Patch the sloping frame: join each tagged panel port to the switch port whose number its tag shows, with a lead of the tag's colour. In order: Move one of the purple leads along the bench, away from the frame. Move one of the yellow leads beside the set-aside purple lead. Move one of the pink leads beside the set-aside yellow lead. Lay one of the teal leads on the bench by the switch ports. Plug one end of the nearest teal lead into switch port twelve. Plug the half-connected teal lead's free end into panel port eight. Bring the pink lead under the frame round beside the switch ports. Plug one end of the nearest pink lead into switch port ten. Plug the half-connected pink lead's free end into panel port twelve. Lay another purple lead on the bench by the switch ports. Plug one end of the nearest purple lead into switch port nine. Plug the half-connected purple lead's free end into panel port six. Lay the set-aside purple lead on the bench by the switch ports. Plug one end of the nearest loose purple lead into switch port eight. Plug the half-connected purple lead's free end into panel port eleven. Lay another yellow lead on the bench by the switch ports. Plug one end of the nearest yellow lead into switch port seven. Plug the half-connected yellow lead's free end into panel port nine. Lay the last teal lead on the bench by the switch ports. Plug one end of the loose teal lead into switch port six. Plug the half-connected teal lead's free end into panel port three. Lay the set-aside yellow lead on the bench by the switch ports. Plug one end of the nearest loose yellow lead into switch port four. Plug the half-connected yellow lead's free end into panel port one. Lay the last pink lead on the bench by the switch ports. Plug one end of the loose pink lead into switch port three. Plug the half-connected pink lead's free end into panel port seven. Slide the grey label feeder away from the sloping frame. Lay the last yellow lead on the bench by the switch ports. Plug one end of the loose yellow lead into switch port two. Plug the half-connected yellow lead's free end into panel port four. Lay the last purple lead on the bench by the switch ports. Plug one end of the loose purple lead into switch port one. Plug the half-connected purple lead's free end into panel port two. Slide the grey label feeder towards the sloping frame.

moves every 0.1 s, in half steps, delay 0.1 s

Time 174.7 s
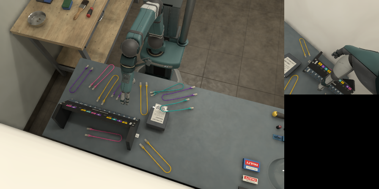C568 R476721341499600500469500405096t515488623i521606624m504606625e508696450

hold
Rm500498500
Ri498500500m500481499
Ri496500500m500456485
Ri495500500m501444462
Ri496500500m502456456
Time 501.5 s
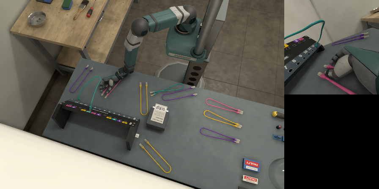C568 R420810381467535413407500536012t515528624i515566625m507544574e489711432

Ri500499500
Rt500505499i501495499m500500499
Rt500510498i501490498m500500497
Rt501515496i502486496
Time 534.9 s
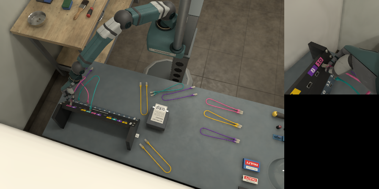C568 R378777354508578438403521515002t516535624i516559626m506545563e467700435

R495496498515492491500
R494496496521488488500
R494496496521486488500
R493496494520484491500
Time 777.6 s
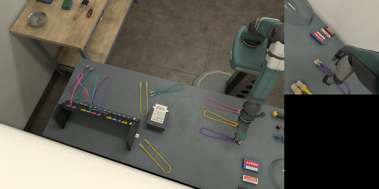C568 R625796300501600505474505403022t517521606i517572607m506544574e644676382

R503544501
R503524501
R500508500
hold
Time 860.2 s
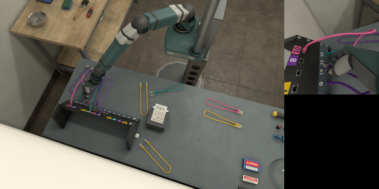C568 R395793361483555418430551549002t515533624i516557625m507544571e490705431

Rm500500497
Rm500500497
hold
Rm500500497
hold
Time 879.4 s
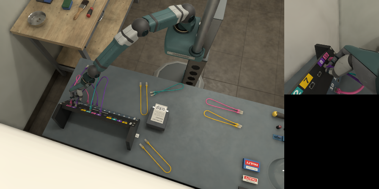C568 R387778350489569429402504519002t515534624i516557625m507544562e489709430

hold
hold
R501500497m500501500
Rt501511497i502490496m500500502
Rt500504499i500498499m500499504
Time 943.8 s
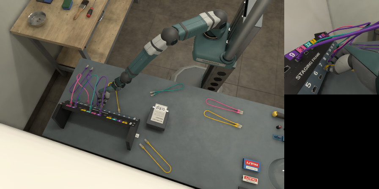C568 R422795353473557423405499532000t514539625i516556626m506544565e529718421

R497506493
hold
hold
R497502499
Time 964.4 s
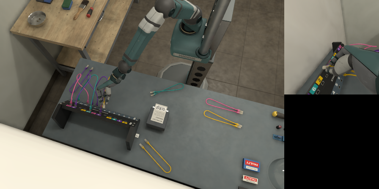C568 R432758342492557418401506513001t514535625i516557626m506545563e520676430

R405500514507508497500
R407502513507508497500
R408504515507508497500
R424518516505506497500
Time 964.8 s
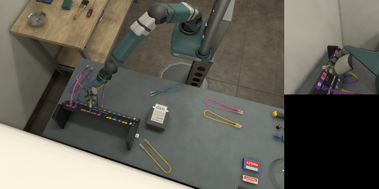C568 R415758343490561422402508518001t514535625i516557626m506545563e511685429

R443534516504504498500
R471542514
R488540512501502502500t502514496i503486495
R499538512t501510497i502490497
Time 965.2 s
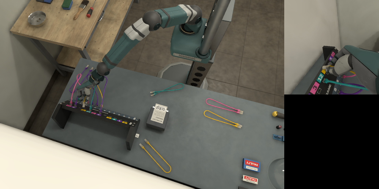C568 R403765346488564424403508522001t514535625i516557626m506545563e505696428

R502536510
R504534509
R503530507m500500501
R502518504
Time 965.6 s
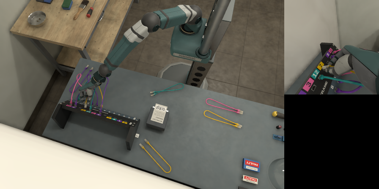C568 R403773348488564424403508522002t515535625i516558627m506545563e503698428

R501506502
hold
hold
R498504501504502489500
R494508501508504483500
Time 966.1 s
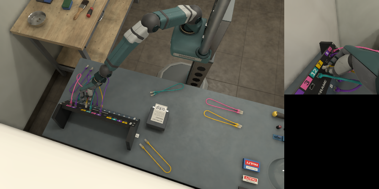C568 R404774348488564424403508522002t515535625i516558627m506545564e503699428

R491510500507502486500
R493510499503502492500
R496506497
hold
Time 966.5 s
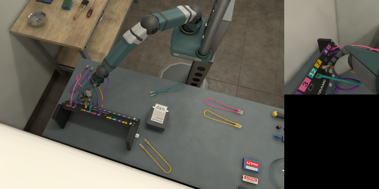C568 R402776348492568427404516525002t515535625i516558627m506545564e501702427

hold
hold
R497500499
R496500497499502498500
R496502497
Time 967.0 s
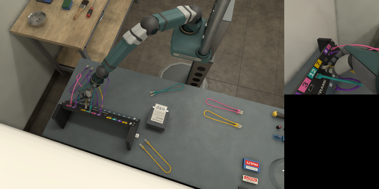C568 R402777348492568427404516525002t515535625i516558627m506545564e501703427

hold
hold
R500500500
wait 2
R500500500499502498500
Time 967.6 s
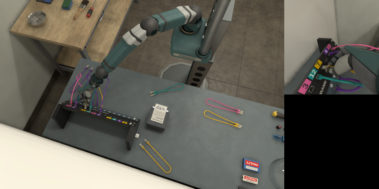C568 R401777347493568427405517525002t515535625i516558627m506545564e501704426

R498500501
R497502499499502498500
R497502499501500497500
R499500498503500496500
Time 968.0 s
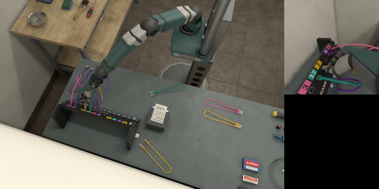C568 R401777347493567426405518526002t515535625i516558627m506545564e501705426

R497498499503500496500
R497500499505498496500t502510497
R496500497
R499500498
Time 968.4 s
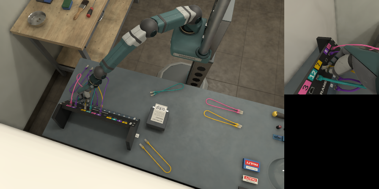C568 R401777347495569428406520526002t515535625i516558627m506545564e500706426

hold
Rt502513497i501488496
Rt502511497i501490497
hold
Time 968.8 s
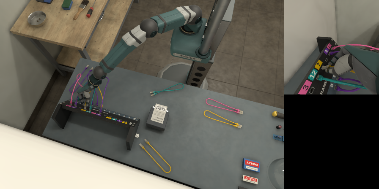C568 R401777347495570428406520526002t515535625i516557626m506545564e500707426

hold
R498500501504496500500
R498500501507494501500
R497500499509494500500
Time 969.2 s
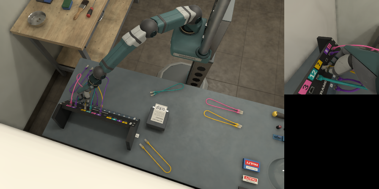C568 R401777347496571430405520525002t515535625i516558627m506545564e500707426

R499498498510494498500
R499498498510494498500
R496498497508494498500
R496498497507494497500
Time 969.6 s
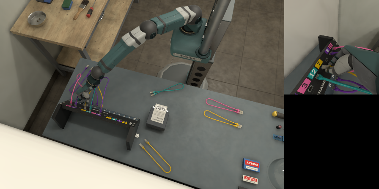C568 R401777346500575434404519522002t515535625i516558627m506545564e500709425

R498500496505496497500
R500500496504498498500t501512497i502487496
R500502496t501514496i502486495m500500499
R500502496t502515495i503484494
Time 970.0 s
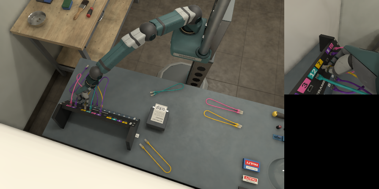C568 R401777346503578437404520520002t515535625i516557627m506545564e499712425

R502502495t502517494i503483494
Rt503519493i503482493
R500502496500500500500
Ri503481493
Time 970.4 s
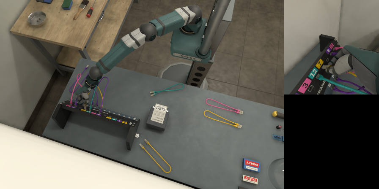C568 R401777346503578437404520520001t514535625i516557626m507545563e499713425

hold
hold
R503502496496500502500
R503502496495502504500
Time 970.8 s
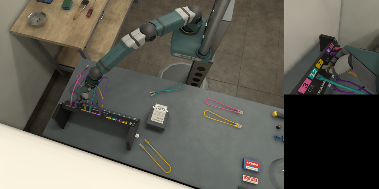C568 R401777346503578437404520520001t514535625i516557626m507545563e499713425

R502502495494502505500
R502502495494502505500
R504502494494502505500
R506502493494502505500
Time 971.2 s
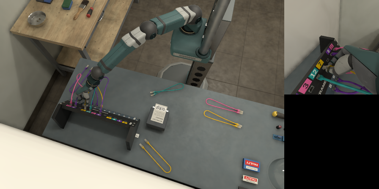C568 R401777346499575434404518521001t514536625i516558627m507545563e499710425

R506504493494500505500
R506502493495500504500
hold
R503502492498500501500
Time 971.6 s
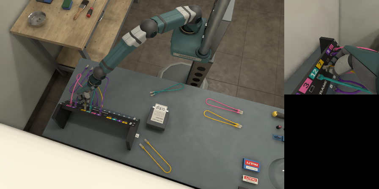C568 R401777346496572431403515521000t514536624i516558627m507545563e500708425

hold
hold
R504504494496500502500
R506504493495502503500
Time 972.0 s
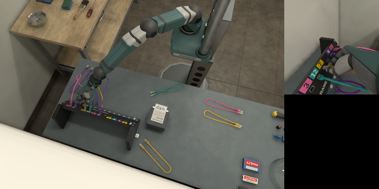C568 R401777346496572431403515521000t514536624i516558627m507545563e500707425

R506502493493502503500
R506502490492502506500
R506502490492502506500
R506502490493502503500
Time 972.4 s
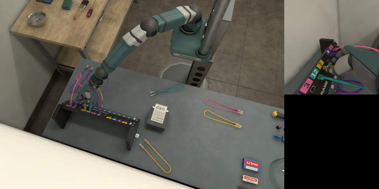C568 R402777345492568427403513522000t515536625i516558627m507545563e501705426

hold
R506500495498500501500
hold
R504500494
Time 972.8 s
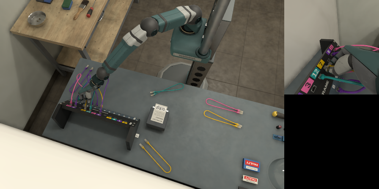C568 R402777345491566426403512523000t515536625i516558627m507545563e501705426

hold
hold
hold
R505500491
R505502491
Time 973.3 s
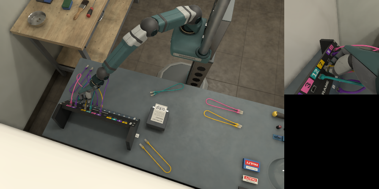C568 R402777345491566426403512523000t515536625i516558627m507545563e501705426

hold
hold
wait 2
R504500494t501516495i503482493m500500501
R503500496t501507497i502491496m500500502
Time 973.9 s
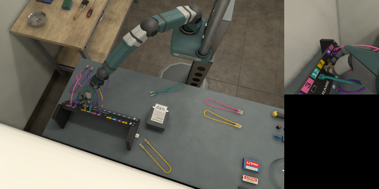C568 R402777345491566426403512523000t515536625i516558627m507545563e501705426

Rt500498499i500502498m500499506
Rt501494500i500506499m500499506
R504500500499500503500i499506499m500499506
R504500505i499505500m500500505
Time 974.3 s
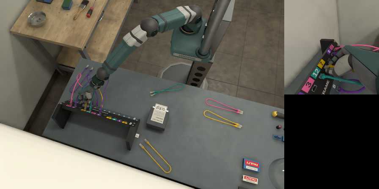C568 R402777345491566426403512523005t515533624i516562625m507544568e501705426

R503500507500498504500t500498500i500502500m499500505
R504500509502498504500m499500506
R503500512503498505500i500499500m499501506
R504502514m500501506
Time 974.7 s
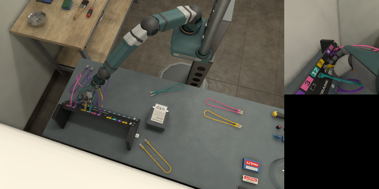C568 R403777346490566426403509522008t516531624i516565625m506543574e502703426

R504502509500498504500t498498500
R503502507m500500502
Rt498498500m500500502
R502502504500500500500m500500501
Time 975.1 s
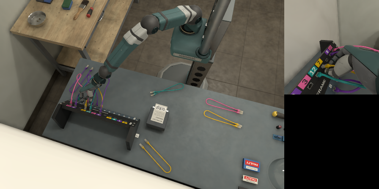C568 R403777348489566426402507521009t516530624i515564625m506544578e502701427

Rm500500499
Rt499504500i500496500m500500496
Rt500504500
R502500499t500504500i501496500
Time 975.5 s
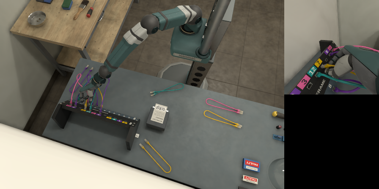C568 R403777348489566426402507521007t515531624i515562625m506544576e502701427

Rt500504500i500497500m500500499
Rt500504500i500501500
Rt500504500
Rt500504500
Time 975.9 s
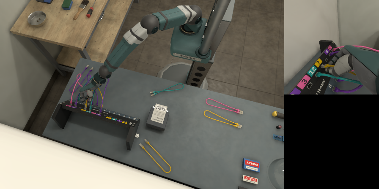C568 R403777348489566426402507521002t515536624i515561626m506544575e502701427

Rt500504500
Rt500502500i500499500
Rt500503499i501495499m500500499
Rt500506498i501492498m500500497
Ri501492498
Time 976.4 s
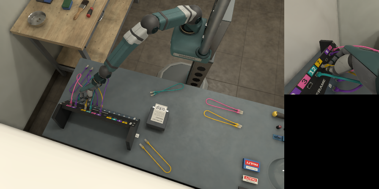C568 R403777348489566426402507521000t515539624i516561626m506544574e502701427

Rm500500497
Rm500500497
Rm500500497
R503496496m500500497
R501494493m500500497
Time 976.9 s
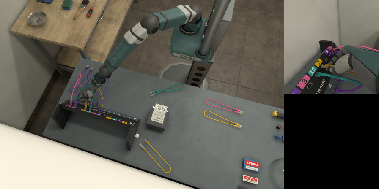C568 R403777348489566426402507521000t515539624i516560625m506544570e502701427

R502494490m500500497
R500498491500500500500t501506498i501494498
R500500491
R500502491500500500500t501507498i501492498m500500499
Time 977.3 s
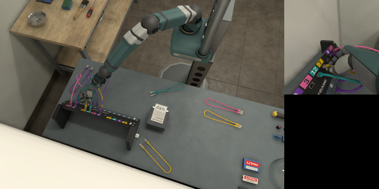C568 R403776347489566426402507521000t515539624i516559625m506544567e502701427

R500504491t501509497m500500498
R498504492t501510497i502490497
R500504491500500500500m500500497
R500504491
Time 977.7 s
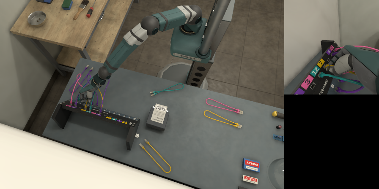C568 R403776346489566426402507520000t515539624i516559625m506544566e502703426

hold
hold
hold
R502502499
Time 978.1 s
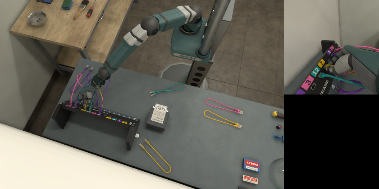C568 R403776345489566426402507520000t515539624i516559625m507544564e502703426

R504498503
R504498503
Rt500509497i501492497m500501499
Rt500507498i501493498
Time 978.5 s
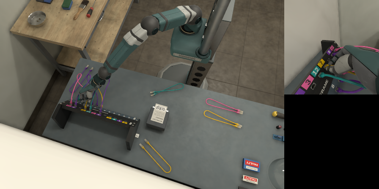C568 R403776346489566426402507520000t516539624i516559625m507545563e502702426

Rt500508497i501492497
Rt500509497
Rt500504498i501495498m500500502
Rt500494500i500503500m500498507
Rt499488500i499508500m500499507
Rt499487500i499508500
Rt499491500m500500504
Rt500494500m499500505
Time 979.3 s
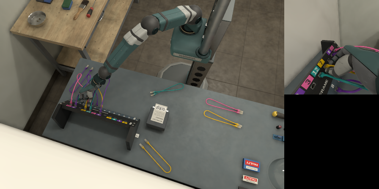C568 R403776346489566426402507520006t515533624i516563625m507544568e502702426

Rt500495501m499500505
R502498499t500494501m499500506
R504486500t499494501m500501507
R507472501t499494501
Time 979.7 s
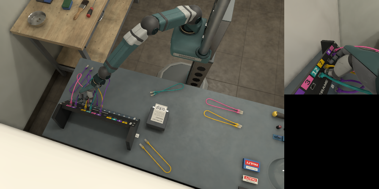C568 R403776346489566426402507520012t516529624i515568625m506543573e502702426

R512458503m500501504
R515452504m500500501
R515454504t500501500m500499498
R512464503t500503499
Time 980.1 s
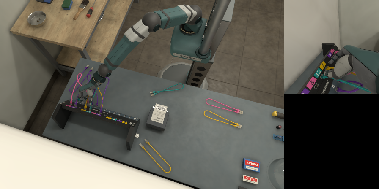C568 R405769346490566426402507520018t515523625i515568625m506544579e504696428

R508480503
R503492501500500500500m500500498
Rt500501500m500500498
hold
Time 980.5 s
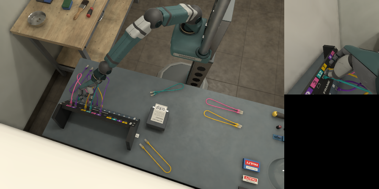C568 R407764347490566426402507520014t515526624i515567625m506544576e506692429

hold
Rt500499500i500501501m500500499
Rt500491502i499511503
Rt500477502i499524502
Rt500467500i500530499
Rt501469497i501528496
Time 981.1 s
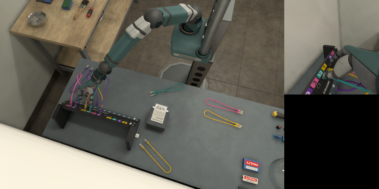C568 R407764347490566426402507520035t515513626i514583628m506544574e506692429

Rt500480496
hold
Rt500497499
hold
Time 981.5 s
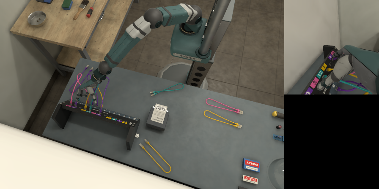C568 R407764347490566426402507520071t515488623i515606624m506544574e506692429

R500492504
R501476511
R503458516500502500500t500515501i500489501
R505442520t500517500i500489502
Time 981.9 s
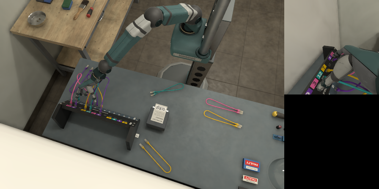C568 R407761348489566426402507520072t515488623i515605624m506544574e507691429

R514442520499504494500t500515498i500487501
R534448520500506482500t500510492i500487491
R561470522501512469500t500512485i499488489
R592498527502518453500t500510485i500488483
